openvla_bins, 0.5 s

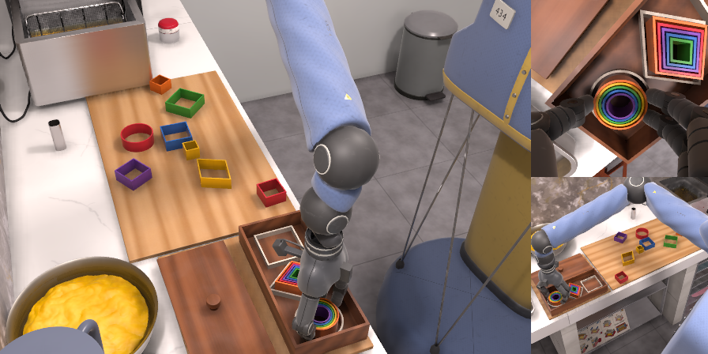R 95 239 1091, 2 73 68, 48 -61 63, 62, tips 0 -43 176, 15 42 178, -15 42 178. Base. Camera 958, 0 -75 -67

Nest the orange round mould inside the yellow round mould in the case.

128 128 128 128 128 128 120 128 122 129 128 134 128 128 134 128 128 128 128
